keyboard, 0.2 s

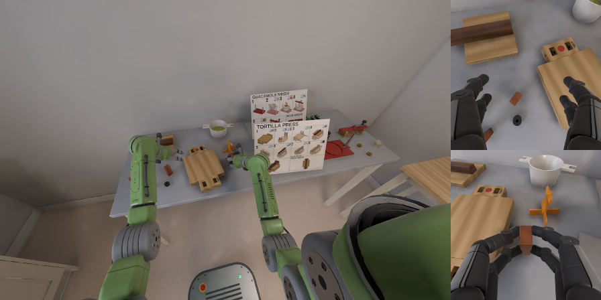R 41 664 547, -39 64 66, 86 0 51, 11, tips 18 -13 144, 18 14 144, -18 14 144, -18 -13 144. L -302 609 513, 0 85 53, 100 0 1, 122, tips 18 69 147, 18 -69 147, -18 -69 147, -18 69 147. Base. Camera 752, 0 74 68, 100 0 0

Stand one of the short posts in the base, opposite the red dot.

R> a12 r6 s14 e1 x11
